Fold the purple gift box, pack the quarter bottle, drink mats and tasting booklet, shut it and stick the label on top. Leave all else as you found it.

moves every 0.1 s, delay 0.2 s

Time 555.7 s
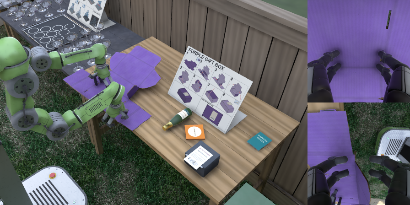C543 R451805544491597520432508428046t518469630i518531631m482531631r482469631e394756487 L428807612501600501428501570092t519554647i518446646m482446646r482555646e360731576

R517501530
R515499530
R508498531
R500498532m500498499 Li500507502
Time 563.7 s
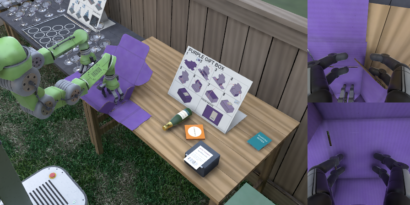C543 R442807588500600501426500568070t519457645i518543645m482542645r482456645e405737521 L408802632516598487567499574046t518531630i518469631m482469630r482532631e346738586

Rt499500501i500499503m500502502 L528500482502500503500r500498500
L531507488503500503500
Rt499500500 L530515493502501503500
L526520496
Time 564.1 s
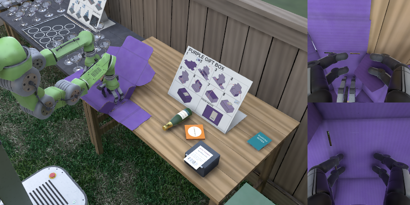C543 R442807588500600501426500568070t519457646i518543645m482542645r482456645e405737521 L418799623512599490567499574046t518531630i518469631m482469630r482530631e350737582

L516515499
L503505500r500501500
Rm500502500r500504502 L483490496499500498500
L466478491498500498500
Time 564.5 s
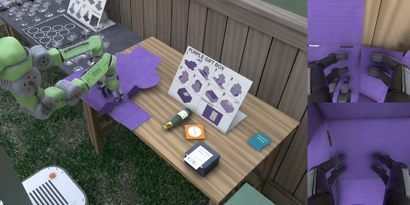C543 R442807588500600501426499568071t518457645i518544646m482543646r482457645e405737521 L426805622510599490568500573046t518531630i518469631m482469630r482529631e359734583

Ri500498501 L459470491498500499500r500501500
L459467494498500499500
Rr500504501 L460470495
Rm500502500 L460476495498500502500
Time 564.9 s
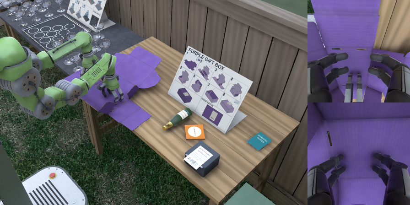C543 R442807588500600501426499568071t518457645i518543646m482543646r482457646e405737521 L412794618513599490568499573046t518531630i518469631m482469630r482530631e347738577

L458487491497500503500
L456497488497500503500
Rm500502500 L455502488497501503500
L458505490497501503500
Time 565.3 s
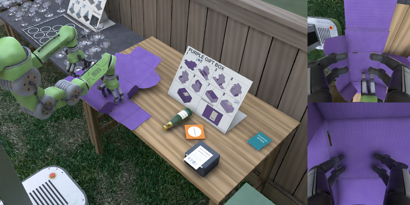C543 R442807588500600501427500568071t518457645i518544645m482543645r482457645e405737521 L394785613513598488568500574046t518531630i518469631m482469630r482531631e334738570

L469516494499500501500
L481529498501500497500
L489543498503499494500
Ri500497501 L495549497505499493500
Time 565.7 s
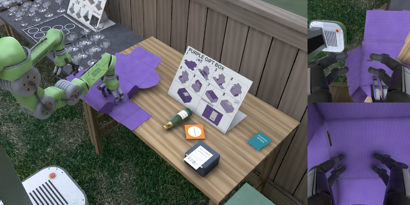C543 R442807588500600501427500568071t518457645i518544645m482543645r482457645e405737521 L378790609513598487568501573046t518531630i518469631m482469630r482531631e322740561

Rm500502500 L506536502504500495500e492520491
L516517510502500498500e506510507
Re499503499 L522507515
Rm500502500r500505501 L524505516
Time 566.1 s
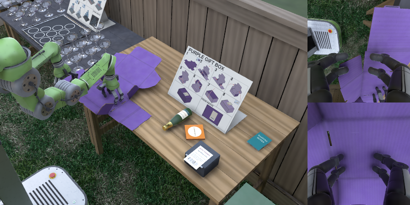C543 R442807588501600501427500568071t518457645i518544645m482543645r482457645e405738521 L377805609521597492567492573046t518531630i518469631m482469630r482531631e316750554

Ri500497502 L526501518
L528496518m500501500
L531494514
L532494507
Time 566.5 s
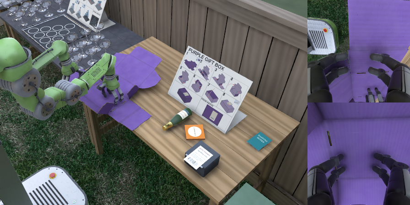C543 R442807588501600501427500568071t518457645i518544645m482543645r482457645e405737521 L387806616521597492567492573046t518531630i518469631m482469630r482531631e323750562

L532494498
Rt501500500i500496502 L530495488502499499500
L523494479506499498500
Rr500505502 L516493473509499497500
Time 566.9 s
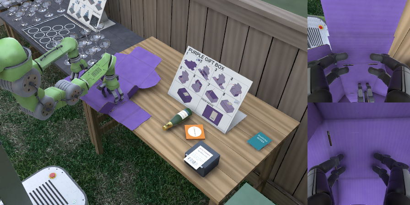C543 R442807588500600501427500568071t518457645i518544645m482543645r482457645e405737521 L400803618521598492567491574046t518531630i518469631m482469630r482531631e332747569

L511497469511499496500
L508501470510499495500
L505502482506499496500
Rt499500500 L503502495
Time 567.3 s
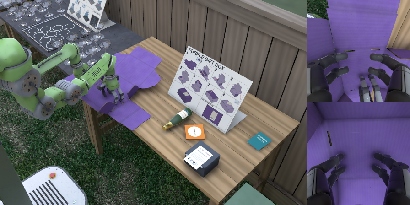C543 R442807588501600501427500568071t519457645i518544645m482544645r482457645e405737521 L407801606525597507565478573046t518531630i518469631m482469630r482531631e329749561

hold
hold
Ri500495503m500500501r500506502
hold
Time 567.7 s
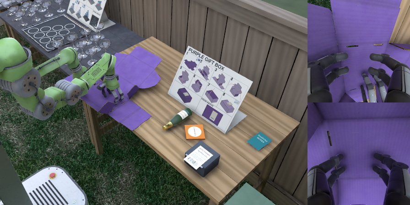C543 R442807588501600501427500568071t518457645i518544645m482544645r482457645e405737521 L407801603528595510564474572046t518531630i518469631m482469630r482531631e325750557

L502502501
Rr500506501 L504503502
Ri500496502 L504503502
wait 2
Ri500496501m500500499 L505482512495501505500t500501500i500499500m500499500r500501500
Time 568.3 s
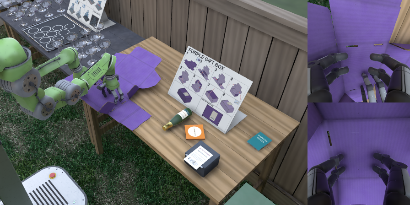C543 R442807588500600501427499568070t518457645i518543646m482544646r482456646e405737521 L408801603528596510564474572046t518531630i518469631m482469630r482531631e326750558

L507462523490501510500t500505505i500494507m500493507r500507507
Rr500507500 L505455526489498510500t500509512i500488515m500488515r500512515
L501462521490494509500t500510513i500490513
L501476514493485507500t500506509
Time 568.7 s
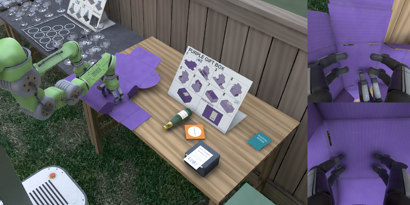C543 R442807588500600501427500568070t518457645i518543645m482543645r482457645e405737521 L409794607522598503566483573049t518532631i518467632m482468632r482532632e333746563

Rr500507501 L503489510497476505500t500504504i500499502m500499502r500501502
Rm500499500 L503497507499471504500t500505502
Ri500495502 L504498507499471503500t500501500
L504499507498471503500
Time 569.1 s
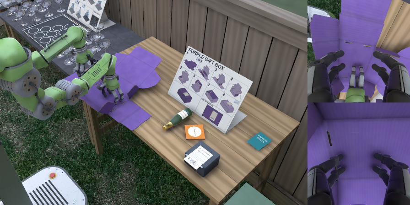C543 R442807588500600501427499568071t518457645i518543645m482543645r482456645e405737521 L408782613513599496550497587069t519542645i518457645m482457645r482543645e341736571

Rt501500500 L504499507499471503500
L504499507499471503500
L504498507499472503500
Rr500508502 L504498508499471503500
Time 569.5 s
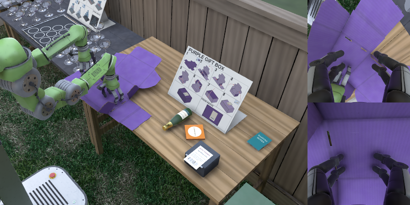C543 R442807588500600501427500568071t518457645i518543645m482543645r482456645e405737521 L409781616509600500508500600070t519543645i518457645m482457645r482543645e343733572

L504499508499471503500e508493505
L503499507498472503500e508494506
L503498507498471503500
Rt499500500 L504498508499471503500
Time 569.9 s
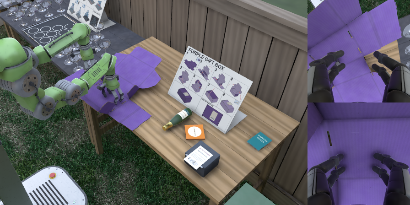C543 R442807588500600501427500568071t519457645i518543645m482543645r482457645e405737521 L410780618505600501466501594070t519543645i518457645m482457645r482543645e346729574

L504499507499473503500
Ri500494502 L503500505499484502500
L502500503500494501500
hold
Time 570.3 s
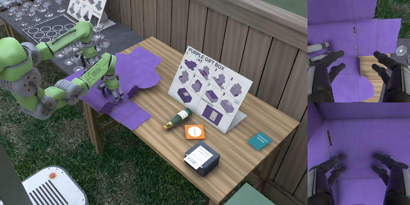C543 R442807588500600501427500568071t518457645i518544645m482543645r482457645e405737521 L411779621501600500430500572070t519543645i518457645m482457645r482543645e349725576

hold
R499517497 L506511504
L510520507
L512524508
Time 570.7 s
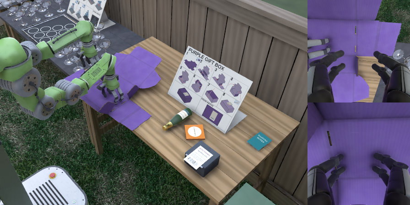C543 R442807588501600501427500568071t518457645i518543645m482543645r482457645e405737521 L411779621500600500426500568070t519543645i518457645m482457645r482543645e350724577

L512524508
L512524507
Rr500509501 L511522507
L507514505
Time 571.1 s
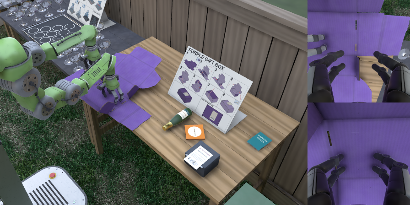C543 R442807588501600501427500568070t518457645i518543645m482543645r482456645e405737521 L415787624499600500426500568070t519543645i518457645m482457645r482543645e354726580

hold
hold
hold
Li500510501m500509501r500490501
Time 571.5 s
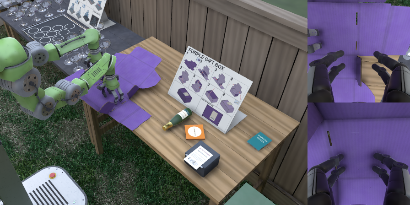C543 R442807588500600501427500568071t518457645i518543645m482543645r482457645e405737521 L417793626500600500427500568070t519543645i518457645m482457645r482543645e356728581

Li500506503m500509502r500492502
Li500506503m500515498r500485498
Li500507502m500515498r500485498
Ri500493502 Li500510501m500515497r500485497
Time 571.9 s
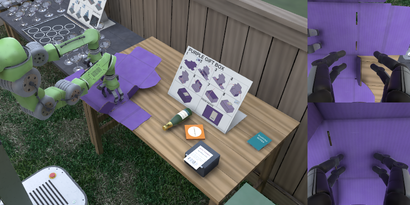C543 R442807588500600501427500568071t518457645i518543645m482543645r482457645e405737521 L417793626500600500427500568064t519543645i518462646m482463646r482537646e356728581

Li500511500m500513497r500487497
Li500511499m500512497r500488497
Li500511499m500511497r500489497
Li500511499m500510498r500490498
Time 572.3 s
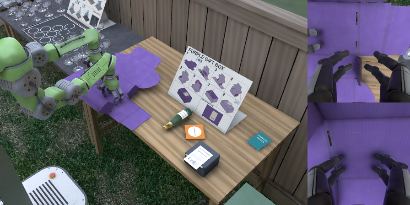C543 R442807588500600501427500568071t518457645i518543645m482543645r482457645e405737521 L417793626500600500427500568056t519543645i518471649m482479643r482521644e356728581

Rr500509500 Li500510499m500510498r500490498
Li500508499m500509498r500490498
Lm500510497r500490497
L501502499m500510497r500489496
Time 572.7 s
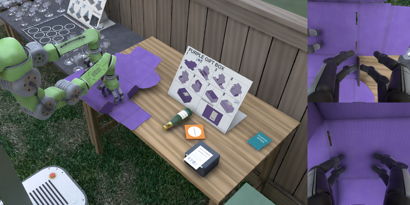C543 R442807588500600501427500568071t518457645i518543645m482543645r482457645e405737521 L417793626500600500427500568043t519543645i518483647m482491640r482509641e356728581

Ri500493501r500510501 L496503491m500510496
L490506482
L486511480
L485515482
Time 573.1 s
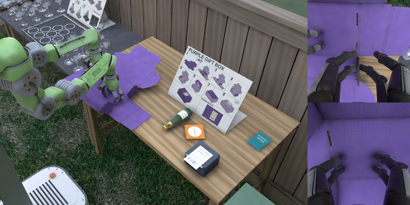C543 R442807588500600501427499568071t518457645i518543645m482543645r482456645e405737521 L417793624500600500427500568039t519543645i518488647m482493641r482507642e354728580

Rt501500500 L487519484
L489523487
Ri500493502 L493523491497500504500
L498522495495500507500
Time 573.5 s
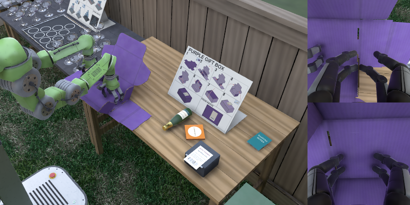C543 R442807588500600501427500568071t518457645i518543645m482543645r482456645e405737521 L410798616500600501427500568038t519543645i518488647m482493641r482507642e347733573

Rr500511501 L503519498494500509500
Rt499500500 L505518500494500511500
L506518500493500511500
L505517499493500511500
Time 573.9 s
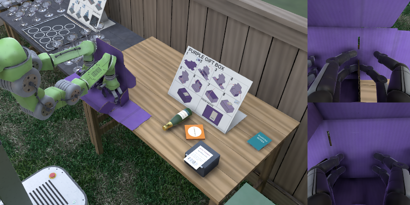C543 R442807588500600501427500568071t519457645i518543645m482543645r482456645e405737521 L408805613493600495427498568038t519543645i518488647m482494641r482507642e350734574

L503515498495500507500
Li500498501
Li500497502
Li500496502
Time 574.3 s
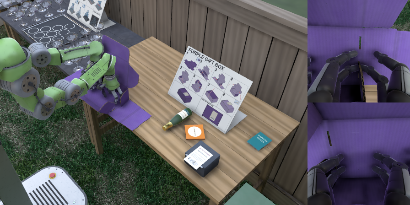C543 R442807588501600501427499568070t518457645i518543645m482543645r482457645e405737521 L409807613480597489427493568037t519543645i518490646m482495639r482509640e360728581

R499514497t500503496i500494497m500497496r500508497 Li500495503
R498495497t500507491i500491489m500492489r500510489 Li500494503
R496472496t500511487i500488486m500489487r500512486
R498450500500499500500t500510494i500498500m500497500r500501500 L499515498i500498500
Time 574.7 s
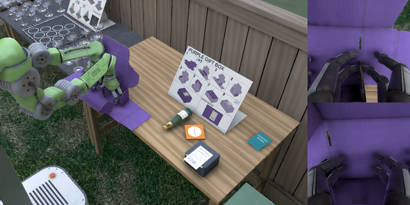C543 R442807587500600501427500568066t518459643i518541644m482540643r482461644e405737521 L410807613480597489427493568037t519543645i518490646m482495639r482509640e360729580

R497447498t500509498i500490500m500489499r500509500 Li500497501
R496453497499496500500t500496502i500499496m500498496r500501496 Li500496501
R494463495499492499500t500496498i500500493m500500493r500499493 Li500495502
R490479492500484498500t500498495i500504494m500503495r500496494 Li500494502
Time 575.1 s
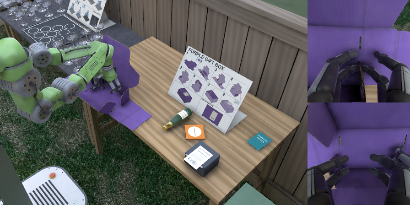C543 R440788586501600501426500567043t518471635i518530638m482530637r482470638e403732519 L410807613480597489427493568037t519543645i518490646m482495639r482509640e360729580

R487494489501476496500t500504496i500498498m500498498r500502498 Li500493503
R485502486501472495500t500510496i500487496m500487496r500513496
R484504486501471495500t500501500i500500499m500499500r500500499
R485504486502472495500t500498500i500503500m500504501
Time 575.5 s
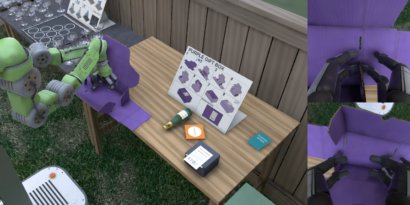C543 R435780581505600503411503545045t518469631i518530631m482529630r482470631e399732514 L410807613480597489427493568037t519543645i518489646m482495639r482509640e360729580

R486504486502472495500r500493501
R485504486501472495500e486518476 Le502503502
R485504486501472495500
R485504486501472496500
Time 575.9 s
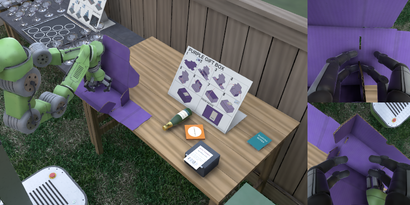C543 R428781575511599511401511504045t518469631i518530630m482530631r482470630e392739502 L410807613480597489427493568037t519543645i518489646m482495639r482509640e360728580

R485504487501472496500 Li500498501
R486505486502472495500 L498515497498500502500
R486506486502473495500 Li500497502
R488510488501475496500 Li500496503
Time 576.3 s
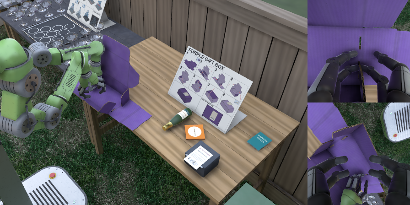C543 R421782568513598518409518464046t518469631i518530630m482531631r482469630e386745492 L410807613480597489427493568037t519543645i518490646m482495639r482509640e360728580

R490518491500477496500 Li500495503
R495532497500483497500 Li500494503
R500541503499489498500
R506532509498495500500
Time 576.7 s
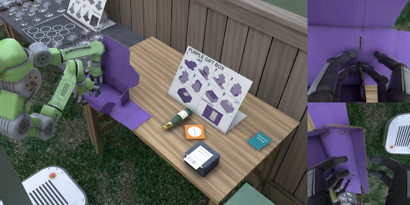C543 R416787563512596525429525435046t518469631i518530630m482531631r482469630e382750481 L410807613480597489427493568037t519543645i518490646m482495639r482509640e361728580

R511516513498498501500
R515504516498500502500
R517500517498500502500
R517498518498500502500
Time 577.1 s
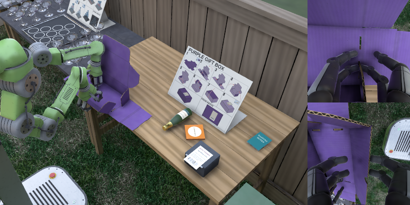C543 R418798566510597523434524429046t518469631i518530630m482531631r482469630e382753482 L410807613480597489427493568037t519543645i518490646m482495639r482509640e361728581

R517497518498500502500
R517497518498500502500
R516498517498500502500
R511499511m500499499
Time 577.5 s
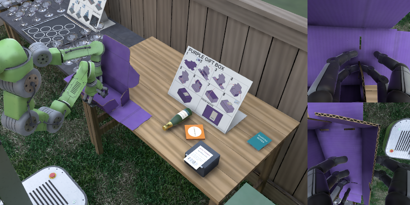C543 R425797574507598520433519428046t518469631i518531631m482532631r482469630e387752493 L410807613480597489427493568037t519543645i518490646m482495639r482509640e361728581

R505500505
L498515497
hold
Lt500495501i500509495
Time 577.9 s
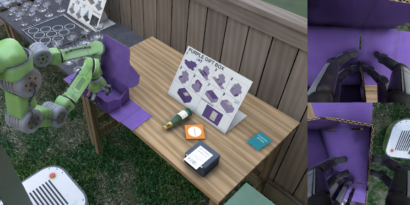C543 R428796577505598519433517428047t518469631i518532631m482531631r482469630e391750499 L410807613480597489427493568037t519543645i518490646m482495639r482509640e361728580

Lt500485502i500514493
Ri500498500m500499500 Lt500483501i500514494
Lt500482500
Lt500482498
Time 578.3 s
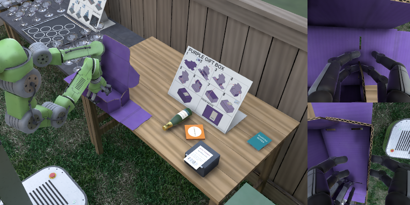C543 R428796577506598519433518428047t518469631i518532631m482531630r482469630e391750498 L410807613480597489427492568019t519534647i518499642m482495639r482509639e361728580

Lt500482497
Lt500482496
Ri500498499m500499500 Lt500482495
hold
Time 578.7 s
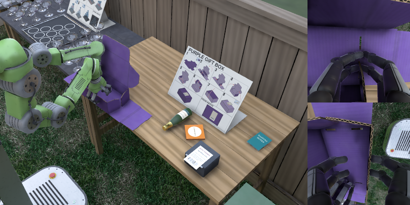C543 R428796577506598519433518428047t518469631i518531631m482531630r482469630e391750498 L410807613480597489427492568000t519514646i518502641m482495639r482509639e360728580

hold
R502501498t500504500i500499500m500499500r500505500
R502502495m500501500
R503502493t500505500i500499500m500501500
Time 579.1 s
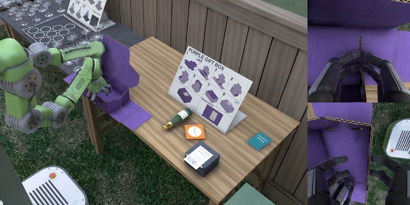C543 R428796577506598519433518428046t518469631i518531631m482531630r482469630e391750498 L410807613480597489427492568000t519508646i518498643m482495639r482509639e360728580

R504502493t500504500i500500499r500505500
R504502493i500500499r500505500
R503502493t500502500i500499500
R503502493i500500501r500505500
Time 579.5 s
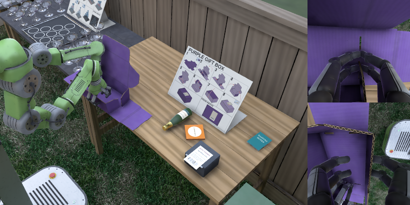C543 R429796573506598519433518428041t518475631i518531630m482532630r482475630e390750496 L410807613480597489427492568000t519508646i518498643m482495639r482509639e360728580

R503502492t500502499r500505500
R503501493t500502500
R503502493500501500500r500505500
R503502493t500501500r500505500
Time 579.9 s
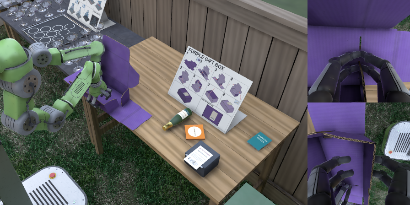C543 R430796570506598519433518428039t518477630i518532631m482532631r482481630e389751493 L410807613480597489427492568000t519508646i518498643m482495639r482509639e360728580

R503501494t500502500
R502501496i500501500r500505500
Rr500505500 L498514498
Rt500501500 L498510498
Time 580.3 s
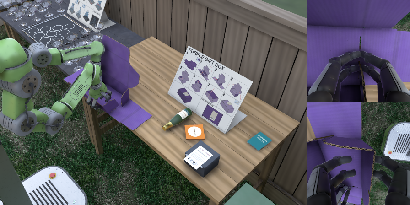C543 R430796566506598519433518428037t518479631i518532631m482532631r482486630e388751491 L410807613480597489427492568000t519508646i518498643m482495639r482509639e360728580

Rt500502500r500505500 L498505498
Rr500505500e500499500 L498501497e500502501
Rr500505500e500498500 L498498497e499504500
R497500499500501500500t500502500r500504500 L497498498498501501500
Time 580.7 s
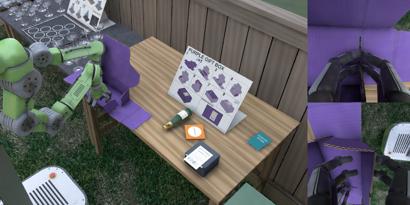C543 R431797566506598519432518428036t518480631i518532631m482532631r482491630e388751490 L410807613479597489427493568000t519508646i518498643m482495640r482509641e360728580

R495500498500503500500 L497499498499503501500
R494500498500503500500 L498501498499503500500m500509496
R494499498500503500500t500502500 L498502498499503500500
R494500498500503500500 L498502499499503500500
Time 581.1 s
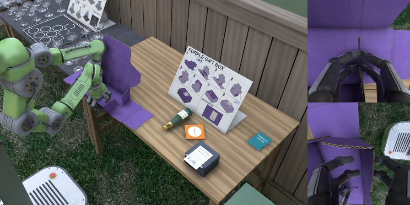C543 R430797566506598519431518430034t518482631i518532631m482532631r482496630e388751490 L410806613478597488429493570000t519508646i518498643m482494641r482508642e360729580

R495500499500503500500 L499502499500503501500
R497500499t500502500 L499502499
L499503499499501500500
L498507499
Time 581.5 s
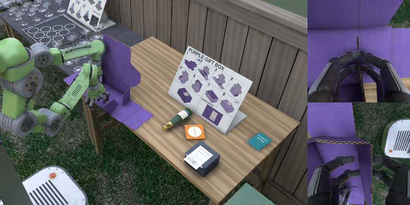C543 R428797566507598518428518433033t518484631i518532631m482532631r482496630e386751488 L410806613478597489431493572000t519508646i518498643m482494641r482508642e360729580

Rt500501500 L498511499
Rt500501500 L498514499
L499516499
Rt500502500 L499516499
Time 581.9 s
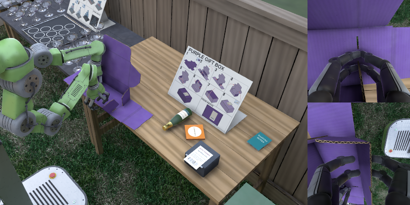C543 R428797565507598519428518433031t518486631i518532631m482532631r482496630e386751488 L410807613478597489432493573000t519508646i518498643m482494640r482508641e360729580

hold
hold
hold
Rt500501500
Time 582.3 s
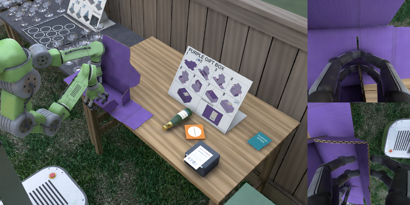C543 R427797565507598519428518433029t518488631i518532631m482532631r482496630e386751488 L410807613479597490431493572000t519508646i518498643m482495639r482508639e360730580

hold
R503502503
Rt500501500
hold
hold
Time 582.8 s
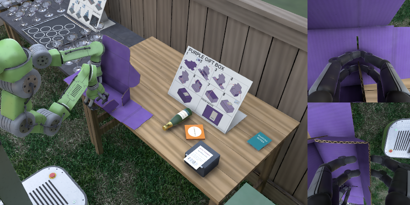C543 R428797565507598519428518433028t518489631i518532631m482532631r482496630e387751489 L410807613480597490431493572000t519508646i518498643m482495639r482508639e360730580

Rt500495500i500493500m500493500r500494501
Rt500485500r500478500
Rt500480501i500499499m500499500r500474500
Rm500503500
Rm500505500
